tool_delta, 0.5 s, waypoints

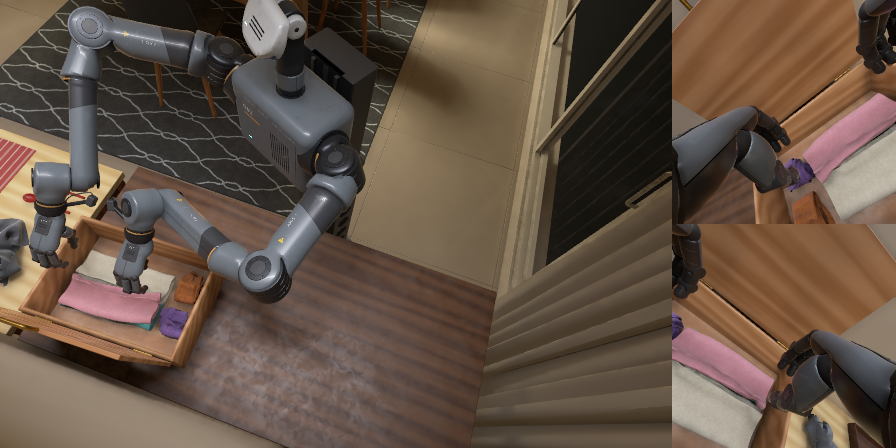R -618 1053 421, -5 100 -2, -30 -3 -95, 34, tips 17 21 124, 26 72 125, 6 72 125, -15 72 121. L -429 1056 369, -1 100 -3, 30 3 95, 35, tips 17 -21 124, 26 -73 124, 6 -72 124, -15 -72 121. Base. Camera 2074, 7 89 45, 100 -8 0

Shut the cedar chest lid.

R496503430500500500501t500500500i500500500m500499500r500500500 L501497430500500500499t500500500i500500500m500500500r500500500 B500500500
